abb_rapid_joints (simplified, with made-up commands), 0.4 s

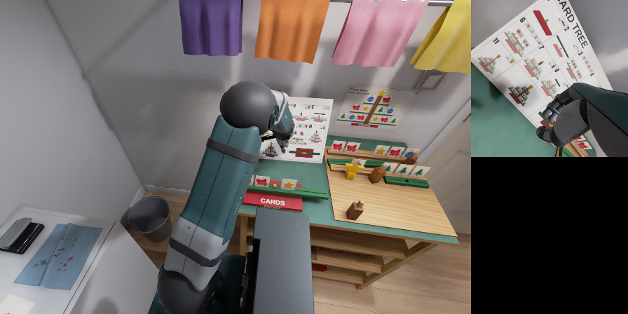R joints 108 38 98 5 -23, -131 -600 991, -24 0 -97, 0 -100 0, 19, tips 15 30 124, 21 64 125, 4 64 125. Torso joints 699. Base. Head -80 47. Camera -43 94 1650, 12 -67 -73, -98 -17 0
MoveAbsJ [107.9,38.2,97.8,5.0,-22.6], v10, fine, tool0;
g_MoveTo 19.1;
Set_thumb [15.2,29.8,123.8];
Set_index [20.7,64.0,125.1];
Set_middle [4.0,63.7,124.9];
Set_torso [698.7];
Set_base [0.0,0.0,0.0];
Set_head [-80.0,47.0];

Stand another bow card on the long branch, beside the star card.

MoveAbsJ [108.0,38.2,97.9,5.0,-22.6], v200, fine, tool0;
g_MoveTo 19.3;
Set_thumb [15.2,29.2,123.9];
Set_index [20.7,64.4,125.1];
Set_middle [4.0,64.0,124.9];
Set_base [-62.1,-0.1,0.2];
